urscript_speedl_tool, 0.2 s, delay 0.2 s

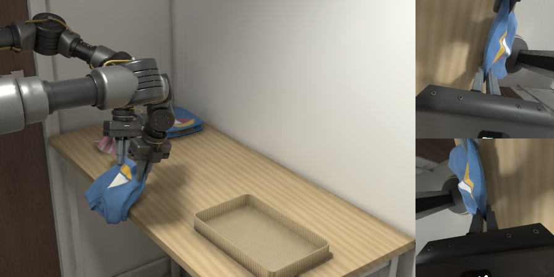R -193 792 1514, -30 95 8, 80 21 56, 8. L -262 793 1620, -3 95 -32, -80 -21 -56, 8. Base. Camera 867, 0 41 91, 100 0 0

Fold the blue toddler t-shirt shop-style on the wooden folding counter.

speedl(in_tool([-0.007, 0.084, 0.024, 0.02, 0.00, 0.00]), a=5) # right
rq_move(236) # right
speedl(in_tool([-0.005, -0.084, 0.020, 0.00, 0.00, 0.00]), a=5) # left
rq_move(237) # left
set_base([0.000, 0.000, 0.00])
